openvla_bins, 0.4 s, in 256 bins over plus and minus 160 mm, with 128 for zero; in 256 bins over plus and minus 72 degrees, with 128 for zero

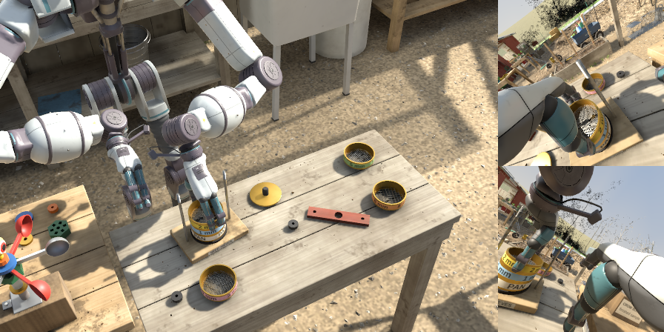R -313 96 1555, 25 95 15, 24 9 -97, 119, tips 22 -14 152, 33 126 155, 9 131 154. L -129 131 1567, 6 71 70, -55 -56 61, 94, tips 22 -2 154, 33 -116 155, 9 -117 154. Base. Camera 2088, -5 -70 -71

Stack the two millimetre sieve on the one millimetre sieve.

128 128 128 128 128 128 255 128 128 128 128 128 128 128 128 128 128 126 126 128 128 128 207 127 160 129 129 113 128 128 110 129 128 128 128
